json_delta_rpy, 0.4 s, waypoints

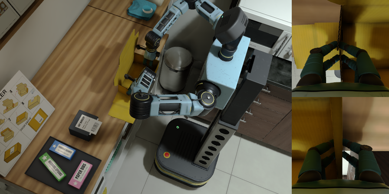R 435 -123 26, 0 0 -100, 3 -100 0, 4, tips 19 -12 128, 19 8 128, -19 9 128, -19 -12 128. L 444 122 47, 34 1 -94, 2 -100 -1, 0, tips 19 2 128, 19 -12 132, -19 -7 127, -19 7 127. Base. Camera 132 992 1520, 13 -51 -85, -92 -38 8

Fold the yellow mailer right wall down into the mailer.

{"right": {"position": {"x": -1.7, "y": 2.0, "z": 6.3}, "rotation": {"roll": 0.0, "pitch": 0.0, "yaw": 0.1}, "grip": 0.26, "thumb": {"thumb_x": 0.0, "thumb_y": -14.8, "thumb_z": 2.2}, "index": {"index_x": 0.0, "index_y": 17.7, "index_z": 2.3}, "middle": {"middle_x": 0.0, "middle_y": 16.6, "middle_z": 2.3}, "ring": {"ring_x": 0.0, "ring_y": -14.9, "ring_z": 2.4}}, "left": {"position": {"x": 0.0, "y": 0.0, "z": 0.2}, "rotation": {"roll": -0.1, "pitch": 0.1, "yaw": 0.0}, "thumb": {"thumb_x": -0.2, "thumb_y": -12.6, "thumb_z": -7.3}, "index": {"index_x": 0.0, "index_y": 13.6, "index_z": -5.2}, "middle": {"middle_x": 0.0, "middle_y": 10.8, "middle_z": -5.9}, "ring": {"ring_x": 0.0, "ring_y": -11.0, "ring_z": -5.9}}, "base": {"forward": -0.1, "left": 0.2, "turn_left": 0.0}}
